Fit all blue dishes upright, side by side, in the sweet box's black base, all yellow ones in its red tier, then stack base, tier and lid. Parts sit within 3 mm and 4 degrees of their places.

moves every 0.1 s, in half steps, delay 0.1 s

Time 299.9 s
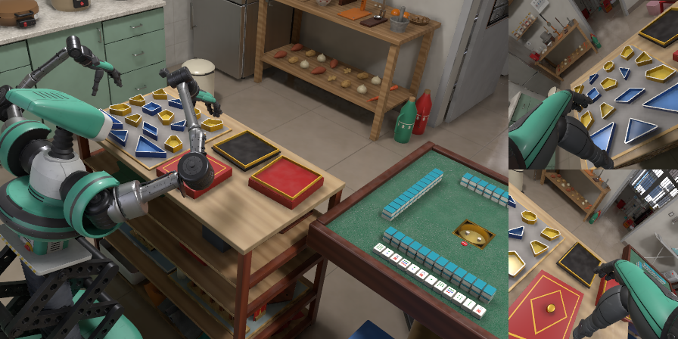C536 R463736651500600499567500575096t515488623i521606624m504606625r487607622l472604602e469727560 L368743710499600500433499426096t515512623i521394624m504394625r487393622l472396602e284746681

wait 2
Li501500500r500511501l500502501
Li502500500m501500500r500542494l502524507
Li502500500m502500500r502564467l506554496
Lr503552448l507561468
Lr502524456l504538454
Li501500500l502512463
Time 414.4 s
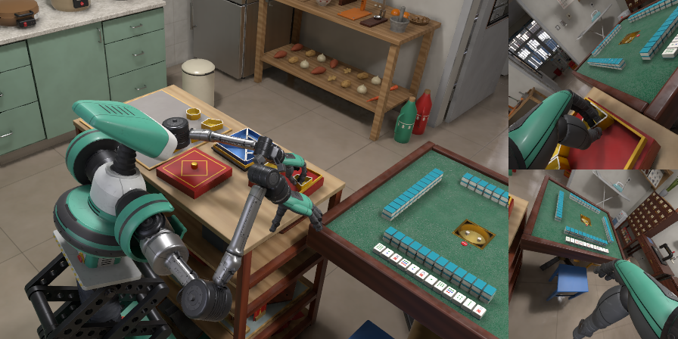C536 R538736516500600500596500528096t515488623i521606624m504606625r487607622l472604602e484749460 L553785629519598509410521462004t515464624i523444625m507445625r490457556l478458551e442750648

Lt500503500r500502506l501502506
Lr500500504l500501503
L498484500r500500503l500500503
L495460505r500500502l500500502
L478448521500496500500r500500502
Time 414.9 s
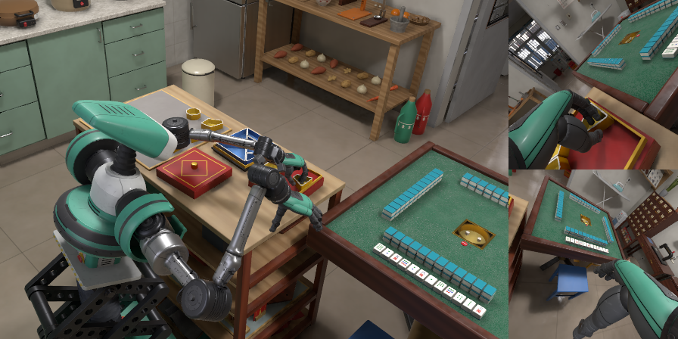C536 R538736516500600500596500528096t515488623i521606624m504606625r487607622l472604602e484749460 L553784629519598509410521462014t515468624i523439625m507439625r490459563l478460556e442750648

L455458547500492502500r500500502e470476546
L438476572500488502500r500500502l501500501e452484567
L429492584500486502500m499500500e441496573
L424500587498486500500e435504573
L421504586498486502500l500501501e431506567
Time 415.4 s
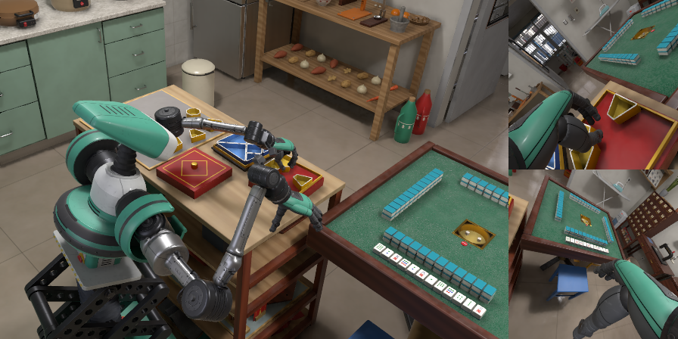C536 R538736516500600500596500528096t515488623i521606624m504606625r487607622l472604602e484749460 L542776642518598511413521455014t515468624i523439625m507439625r490460566l479460559e433746660

L421504586498486502500e430506559
L423504585498484502500e430506551
L424502587498484502500e426504546
L423506585498486502500e425506542
L423506585498486502500e425506538
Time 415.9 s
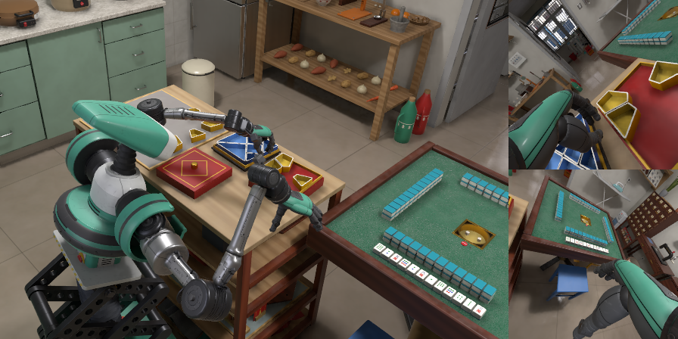C536 R538736516500600500596500528096t515488623i521606624m504606625r487607622l472604602e484749460 L522776664516598512420520444014t515468624i523439625m506439625r490460566l479461560e414747675

L423504585500486502500e425506532
L424502587500486502500e424506526
L423502585498486502500e424504519
L423504585498486502500e425504515
L425504585500486500500e425504511
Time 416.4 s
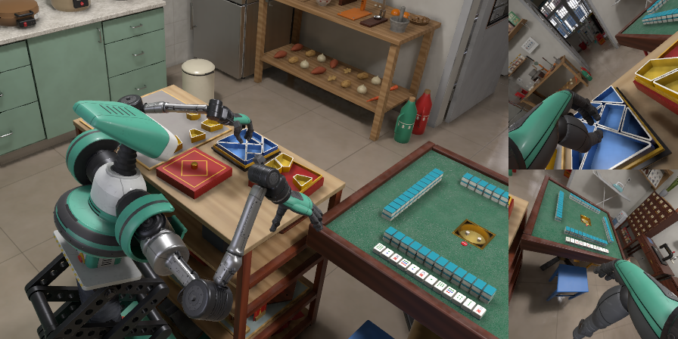C536 R539736516500600500596500528096t515488623i521606624m504606625r487607622l472604602e484749460 L502777686514598513427519434014t515468624i523439625m506439625r490460566l479461560e394749682

L425504585500484500500
L423502585498484502500
L423504585498486502500
L423504585500486500500
L425504583500486500500
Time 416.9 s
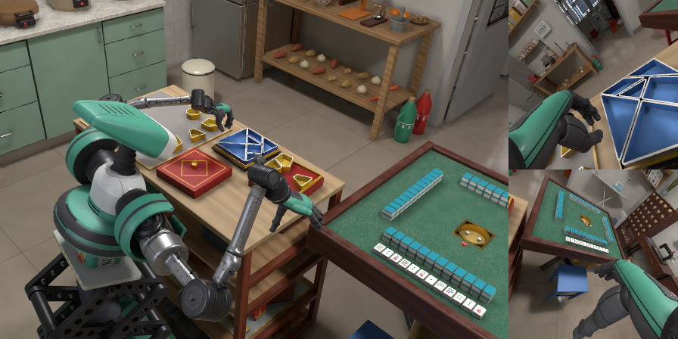C536 R538736516500600500596500528096t515488623i521606624m504606625r487607622l472604602e484749460 L482779708511598514436518425014t515468624i523439625m506439625r490460566l479461560e376750684

L428508580498486500500
L440516569498488502500
L453526554500490502500
L469524534
L485514516
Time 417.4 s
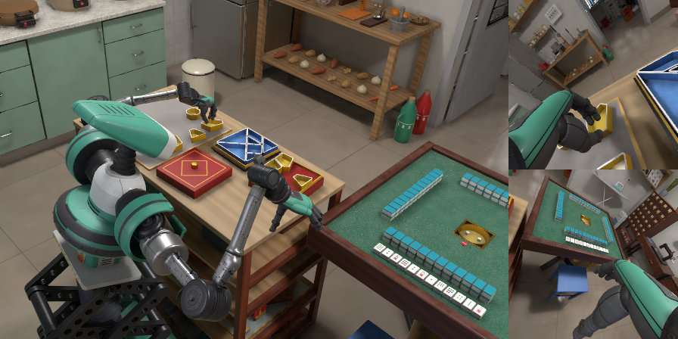C536 R538736516500600500596500528096t515488623i521606624m504606625r487607622l472604602e484749460 L465782727509599514445517418014t515468624i523439625m506439625r490460566l479461560e364752683

hold
hold
hold
hold
L502512498500500498500
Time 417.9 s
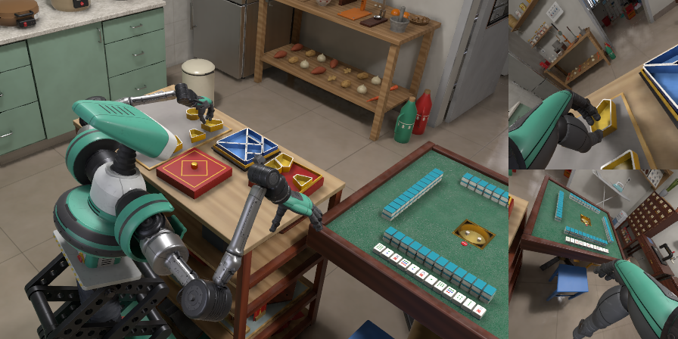C536 R538736516500600500596500528096t515488623i521606624m504606625r487607622l472604602e484749460 L463784729509598515445517418014t515468624i523439625m506439625r490460566l479461560e363753682

L503526497
L502538498e494500499
L500536500
L500522500
hold
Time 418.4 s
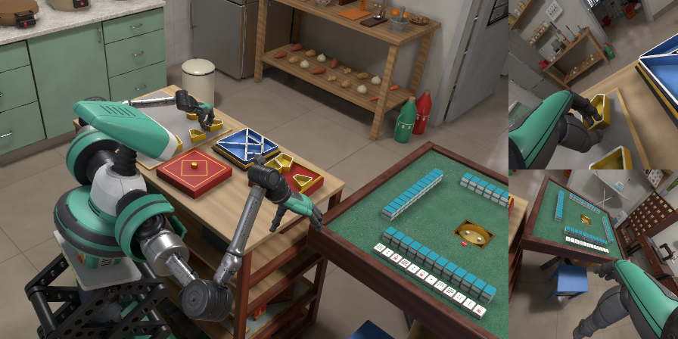C536 R539736516500600500596500528096t515488623i521606624m504606625r487607622l472604602e485750460 L464791729509598515446517418014t515468624i523439625m506439625r490460566l479461560e362753682

hold
Lt500498500i500503500m500503500
L500500500t500496500i500505500m500505500
Lt500496500i500505500m500505500
Lt500496500i500505500m500505500
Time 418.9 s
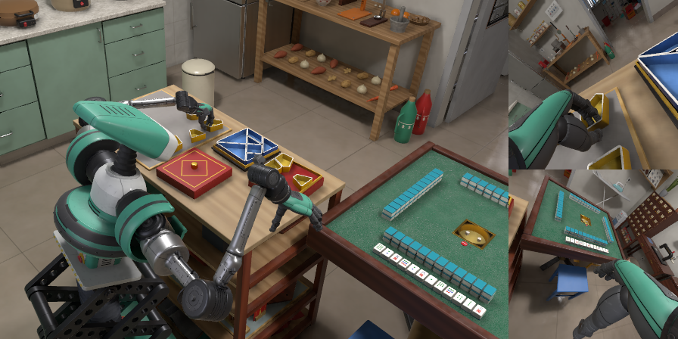C536 R538736516500600500596500528096t515488623i521606624m504606625r487607622l472604602e485749460 L464792729510598515445517418008t515466624i523442626m506442626r490460566l479461560e362753682

Lt500496500i500505500m500506500
Lt500496500i500506500m500506500
L500496500t500496500
L500474500t500496499i500502499m500502499
L501450496t501490496i499504497m500504496r500500498l500499498
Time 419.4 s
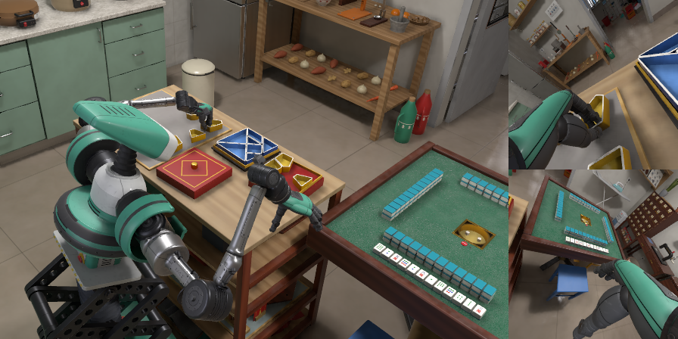C536 R538736516500600500596500528096t515488623i521606624m504606625r487607622l472604602e485749460 L464791729510598515445517418000t515463625i524448626m506448627r490460566l479461560e362753682

L512430479t502484493i498506496m500507495r500500497l501500497
L525430455i498507497l501500497
L538446432500502500500t501486495i498508497m499508496r500500497l501499497
L547466417r500500497l501500498
L553482410502504500500l500500498
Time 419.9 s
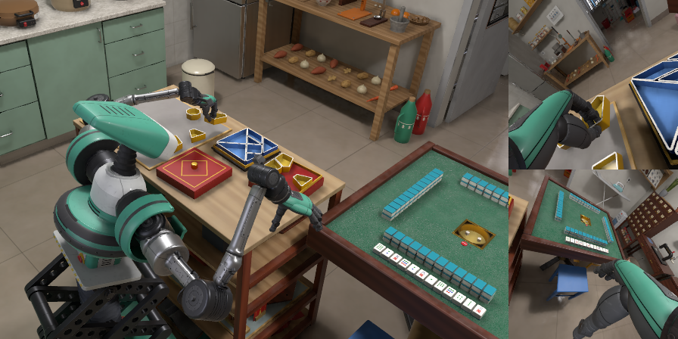C536 R538736516500600500596500528096t515488623i521606624m504606625r487607622l472604602e485749460 L470776718510598515445518418000t516461624i524447625m507448625r490460562l479460556e366751683

L555488407r500500497l500500498e546486504
L554492405
L552490406500504500500r500499497l500499498
L554494405500504500500
L554492405502504498500
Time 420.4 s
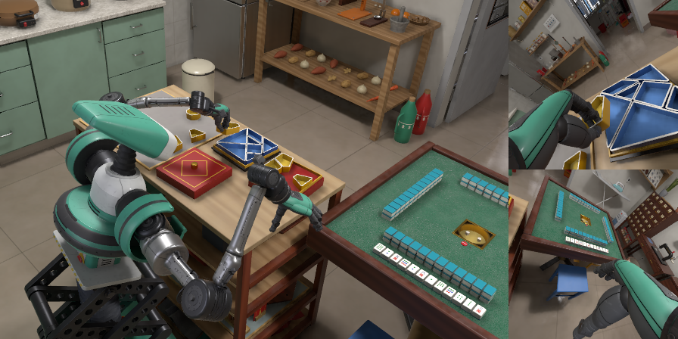C536 R538736516500600500596500528096t515488623i521606624m504606625r487607622l472604602e484749460 L483774694511598515443519420000t515461624i524447625m506448625r491459558l479460553e379748684

L554492405r499499499l500499499
L552492406500504500500e575486485
L552492406500504500500e576482481
L552492406502504500500t502486495r500499499l500499499e580482473
L554494405e581488469
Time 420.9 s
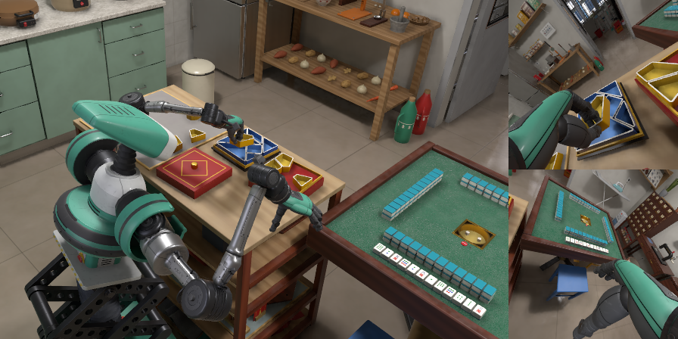C536 R538736516500600500596500528096t515488623i521606624m504606625r487607622l472604602e484749460 L497772670512598516441520422000t515461624i524447625m506448625r490458557l478459552e399745681

L554490405502504498500e580488463
L552492406e578490457
L553492408502504498500e577488451
L551496410e574488446
L546504415
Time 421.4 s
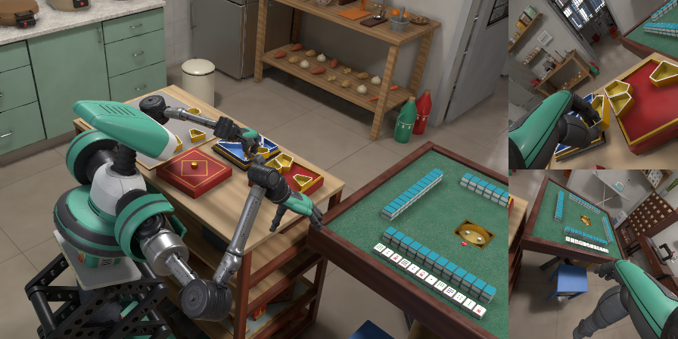C536 R538736516500600500596500528096t515488623i521606624m504606625r487607622l472604602e484749460 L512770646514598517439522424000t516461624i524447625m506448625r490458556l478458551e419742671

L538516432502502498500
L526528453
L513522476
hold
L500500500500502500500
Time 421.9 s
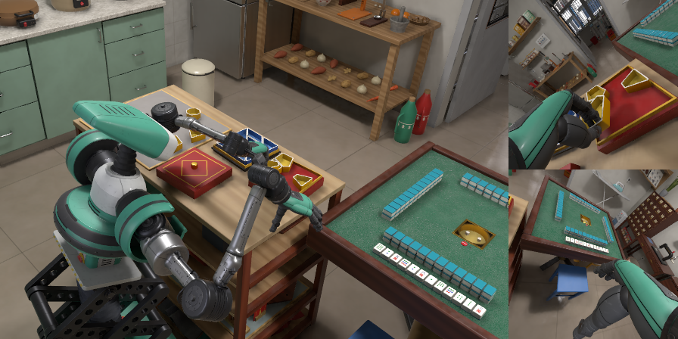C536 R539736516500600500596500528096t515488623i521606624m504606625r487607622l472604602e484749460 L519775633514597517438522425000t516461624i524447625m506448625r490458556l478458551e431743661

hold
hold
L500502502503504497500
L501508506507508496500
L499510506507508496500
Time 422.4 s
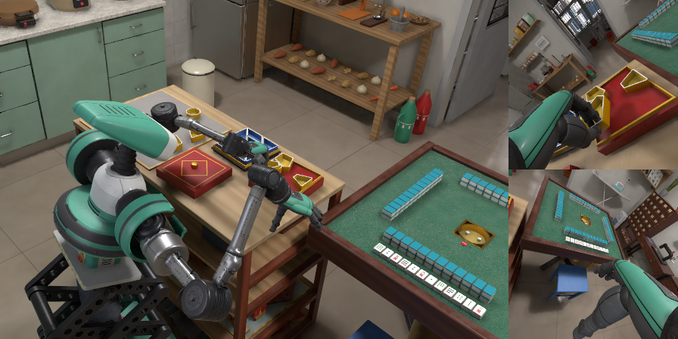C536 R538736516500600500596500528096t515488623i521606624m504606625r487607622l472604602e484749460 L519775633516597518436524427000t516461624i524447625m506448625r490458556l478458551e431744662

L498512502
L500514500
L500518500
L502516502
L505514505
